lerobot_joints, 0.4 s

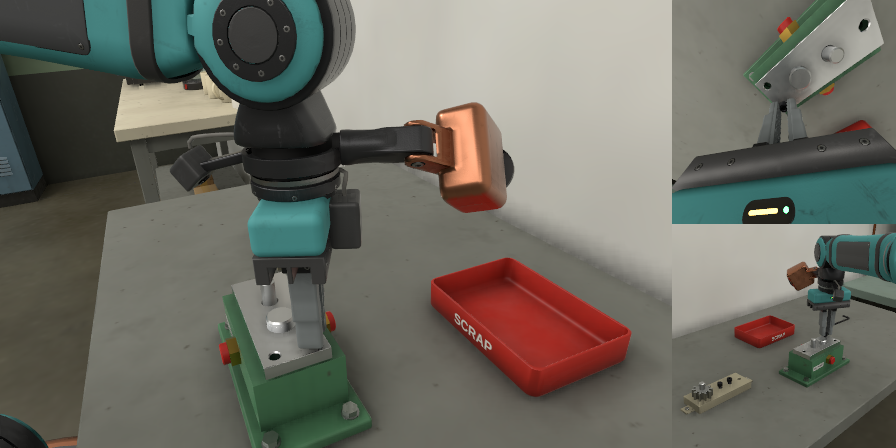R joints 45 -9 109 0 79 -8, 414 -358 93, 0 -1 -100, 60 80 -1, 11. Camera 279 -635 323, 47 78 -42, 84 -54 -7
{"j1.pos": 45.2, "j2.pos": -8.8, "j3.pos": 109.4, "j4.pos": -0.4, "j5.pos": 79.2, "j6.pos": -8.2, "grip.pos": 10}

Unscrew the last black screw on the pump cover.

{"j1.pos": 45.3, "j2.pos": -8.7, "j3.pos": 109.2, "j4.pos": 0.0, "j5.pos": 79.6, "j6.pos": -68.5, "grip.pos": 0}
